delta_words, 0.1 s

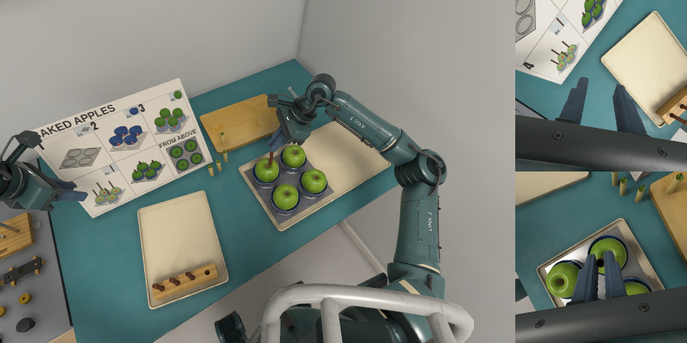R 57 585 432, -47 88 -12, -23 1 97, 10. L -407 525 251, 21 93 31, 83 0 -56, 32. Base. Camera 774, 2 86 51, 100 -2 0

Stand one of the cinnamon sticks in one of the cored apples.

R left 9 down 14 near 2 tipaway 0 close 3 L right 0 B500500500
